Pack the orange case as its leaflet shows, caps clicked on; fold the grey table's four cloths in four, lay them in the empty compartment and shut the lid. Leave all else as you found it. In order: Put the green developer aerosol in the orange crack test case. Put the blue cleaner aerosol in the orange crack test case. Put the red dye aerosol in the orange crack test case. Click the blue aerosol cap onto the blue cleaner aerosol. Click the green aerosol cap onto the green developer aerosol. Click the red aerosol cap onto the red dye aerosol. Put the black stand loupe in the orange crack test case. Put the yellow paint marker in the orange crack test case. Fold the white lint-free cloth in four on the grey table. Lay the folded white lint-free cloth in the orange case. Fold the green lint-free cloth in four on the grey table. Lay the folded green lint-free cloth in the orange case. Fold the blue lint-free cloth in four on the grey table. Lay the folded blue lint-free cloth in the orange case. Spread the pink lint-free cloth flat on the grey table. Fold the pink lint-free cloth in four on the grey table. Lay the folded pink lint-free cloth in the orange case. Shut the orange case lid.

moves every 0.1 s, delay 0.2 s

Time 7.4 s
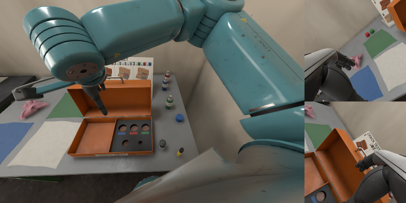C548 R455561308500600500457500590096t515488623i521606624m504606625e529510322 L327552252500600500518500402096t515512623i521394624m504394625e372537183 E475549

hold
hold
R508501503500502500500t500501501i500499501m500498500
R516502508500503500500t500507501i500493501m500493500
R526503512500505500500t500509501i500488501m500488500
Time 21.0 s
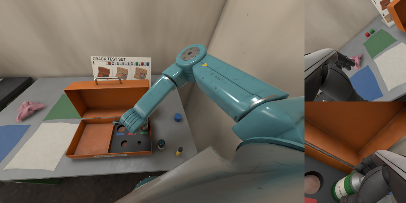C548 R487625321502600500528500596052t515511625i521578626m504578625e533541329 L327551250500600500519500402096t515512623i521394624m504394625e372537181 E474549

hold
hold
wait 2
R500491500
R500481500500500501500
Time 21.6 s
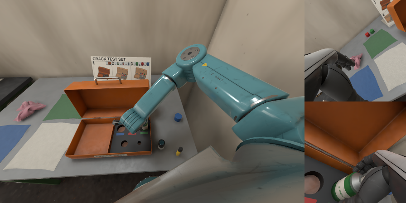C548 R487624321502600500528500596066t515506625i521587625m504587625e533541329 L327551250500600500519500402096t515512623i521394624m504394625e372537181 E474549

R501471500
R504466500
R513466501500502501500
R526471503500504501500
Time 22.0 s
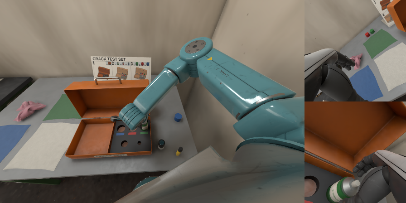C548 R487615321501600500528500596066t515506625i521587625m504587625e534537330 L327551250500600500519500402096t515512623i521394624m504394625e372537181 E474549

R537483505500506500500
R543493507500506500500
R542499513500501500500
R539500520500493499500
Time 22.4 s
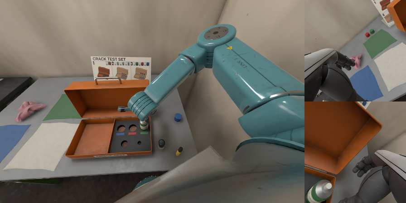C548 R499605323499600500534500594066t515506625i521587625m504587625e546529331 L327551250500600500519500402096t515512623i521394624m504394625e372537181 E474549

R536500527500488499500
R534500531500485500500
R532500533500484500500e566505479
R530500533501484500500e562515474 Le501499499
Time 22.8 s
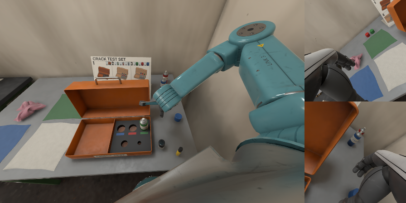C548 R515605332500600500524500597066t515506625i521587625m504587625e568527330 L327551250500600500519500402096t515512623i521394624m504394625e372537181 E474549

R523500537501487500500e545513477
R515499542501491500500e524504485
R506500545500494500500e507500495
R499500547500495500500e496500502
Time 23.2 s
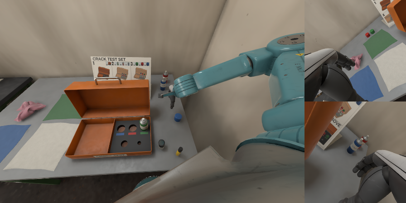C548 R526605347499600500503500600066t515506625i521587625m504587625e592530320 L327551250500600500519500402096t515512623i521394624m504394625e372537181 E474549

R497500547500496500500e491500506
R497500546501497500500e487498508
R497500546501497500500
R497500547501496500500
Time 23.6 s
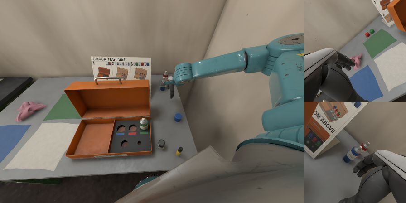C548 R526605367500600499497501600066t515506625i521587625m504587625e593530320 L327551250500600500519500402096t515512623i521394624m504394625e372537181 E474549

R497500547501496500500
R497500546500496500500
R496501546500496501500
R494502546501497501500
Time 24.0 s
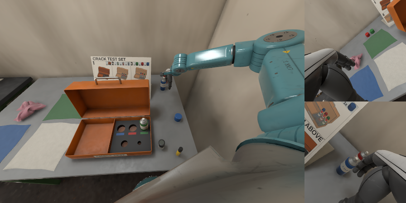C548 R525605387500600500491500600066t515506625i521587625m504587625e586530324 L327551250500600500519500402096t515512623i521394624m504394625e372537181 E474549

R492504543
R491505538
R491506530
R492505522
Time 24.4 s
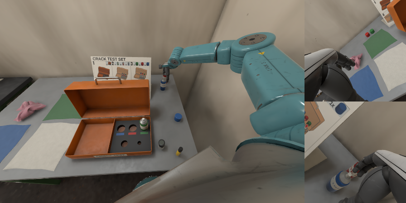C548 R522606405500600500487500599066t515506625i521587625m504587625e573533329 L327551250500600500519500402096t515512623i521394624m504394625e372537181 E474549

R496503512
hold
hold
hold
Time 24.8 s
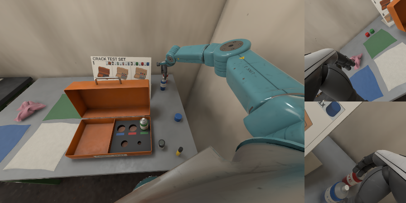C548 R520608413499600500487500599066t515506625i521587625m504587625e563538331 L327551250500600500519500402096t515512623i521394624m504394625e372537181 E474549

R500506500
R500513500
R500521500
R500525501
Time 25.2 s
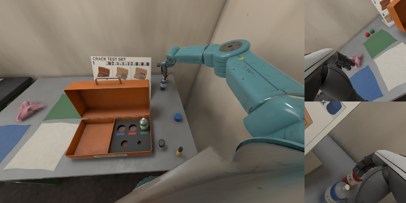C548 R520610413500600500488500599066t515506625i521587625m504587625e563538331 L327551250500600500519500402096t515512623i521394624m504394625e372537181 E474549

R500527501500499499500
R500527501
R499522500
R500516500
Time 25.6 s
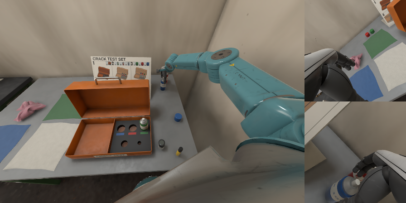C548 R520620414500600500487500599066t515506625i521587625m504587625e559544331 L327551250500600500519500402096t515512623i521394624m504394625e372537181 E474549

R500508501
hold
R500500500
hold
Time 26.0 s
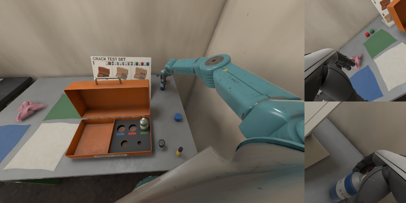C548 R520626414500600500487500599066t515506625i521587625m504587625e556549331 L327551250500600500519500402096t515512623i521394624m504394625e372537181 E474549

hold
Rt500505500i500495500m500495500
hold
Rt500505500m500495500
Rt500504500i500495500m500495500
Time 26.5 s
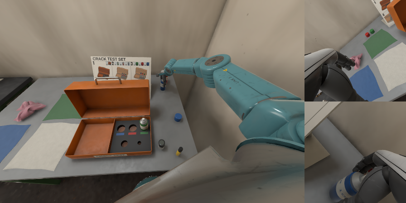C548 R520626414500600500487500599065t515507625i521586626m504586625e556549331 L327551250500600500519500402096t515512623i521394624m504394625e372537181 E474549

Rt500504500i500495500m500495500
Rt500504500i500495500m500495500
Rt500504500i500495500m500495500
Rt500504500i500495500m500495500
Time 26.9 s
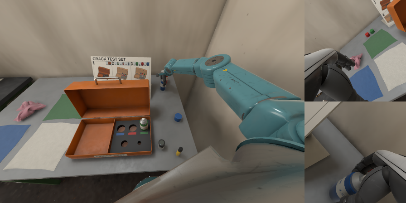C548 R520626414500600500487500599052t515512625i521580626m504579625e556549331 L327551250500600500519500402096t515512623i521394624m504394625e372537181 E474549

Rt500504500i500495500m500495500
Rt500504500i500495500m500495500
Rt500501500i500497500m500498500
Rt500508499i500495499m500498499
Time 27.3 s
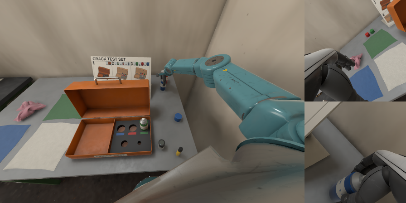C548 R520626414500600500487500599042t515517625i521574626m504573625e556549331 L327551250500600500519500402096t515512623i521394624m504394625e372537181 E474549

Rt501518496i500490497m500495498
Rt502525494i500485496m500493497
hold
R500500500t502524494i499484496m500491497
Rm500491498
hold
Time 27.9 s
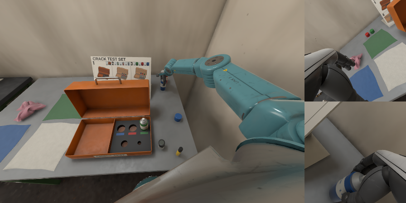C548 R520626414500600500487500599037t516520624i522572625m504572625e556549331 L327551250500600500519500402096t515512623i521394624m504394625e372537181 E474549

hold
R500493500
R500485501
R500475501500501500500
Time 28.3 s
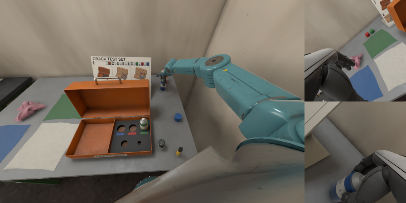C548 R520626414500600500487500599037t516520624i521572625m503571625e556549331 L327551250500600500519500402096t515512623i521394624m504394625e372537181 E474549

R500470498e510477501
R501466492e518472500
R502467483499501500500e525470497
R504474469499502500500
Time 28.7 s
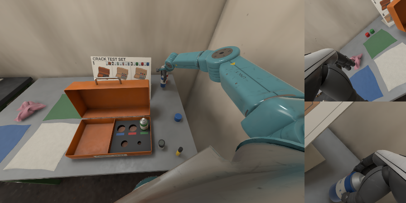C548 R520615413500600500488500599037t516520624i521572625m503571625e559543331 L327552250500600500519500402096t515512623i521394624m504394625e372537181 E474549

R505481458
R506486452500502500500
R506488451499502500500
R505489451499502500500e532497487
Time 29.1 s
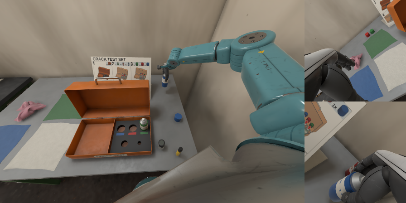C548 R522605399500600501490500599037t516520624i521572625m503571625e573532329 L327552250500600500519500402096t515512623i521394624m504394625e372537181 E474549

R505489451499502500500e531502486
R506489451499503500500e527500486
R506489451499503500500e523496487
R505489451499502500500t500524494m501491497
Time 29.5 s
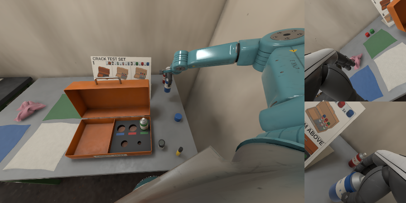C548 R525600379500600501493499600037t516520624i521572625m503571625e587529323 L327551250500600500519500402096t515512623i521394624m504394625e372537181 E474549

R505490450499502500500
R501489452499503499500
R495489454499505499500
R486491458499509499500
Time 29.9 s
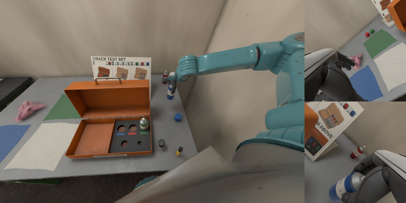C548 R527596358499600501497499600037t515519624i521571625m504571625e597528317 L327551250500600500519500402096t515512623i521394624m504394625e372537181 E474549

R479493463499513500500
R473494466499516500500
R471494467499516499500e442482523
R469494467499516499500e439481520
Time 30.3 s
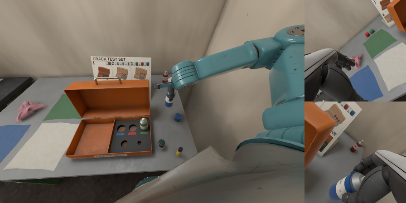C548 R521592341499600500512500599037t515519624i521571625m504571625e591526321 L327551250500600500519500402096t515512623i521394624m504394625e372537181 E474549

R469494469500515500500e438487514 Le500500499
R465495473500510500500e440489508
R462497480499505500500e444484501
R458497487499499500500t502524494e448481495
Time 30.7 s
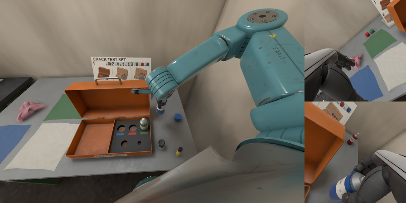C548 R508590328500600501533500594037t515519624i521571625m504571625e566520329 L327552250500600500519500402096t515512623i521394624m504394625e372537181 E474549

R456499491500495500500
R455499493500493500500
R455500494499493500500
R456503495500493500500
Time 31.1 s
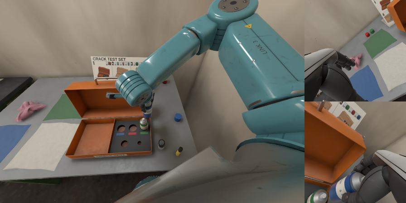C548 R490589323500600500531500595037t515519624i521571625m504571625e544514328 L327552250500600500519500402096t515512623i521394624m504394625e372537181 E474549

R457506496500493501500
R460509496500494501500
R464512497500496501500
R466515498500497501500e473518492
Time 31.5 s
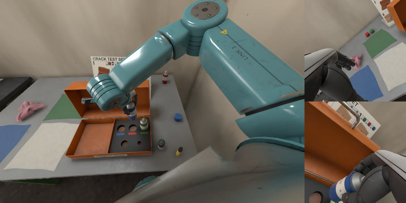C548 R471591320501600500522500598037t515519624i521571625m504571625e529516325 L327552250500600500519500402096t515512623i521394624m504394625e372537181 E474549

R468516499500497501500
R473519499500497500500
R479522500501497500500
R487523500e490523497
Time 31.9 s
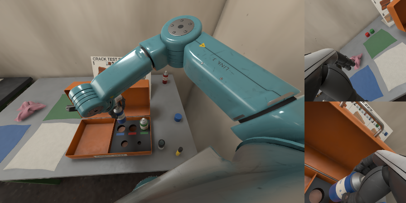C548 R457597319500600499517501598037t515519624i521571625m504571625e517523321 L327552250500600500519500402096t515512623i521394624m504394625e372537181 E474549

R493522500e497528501
R497523500500500501500t503524494e500529502
R499522500e501527501
R500521500e503525501
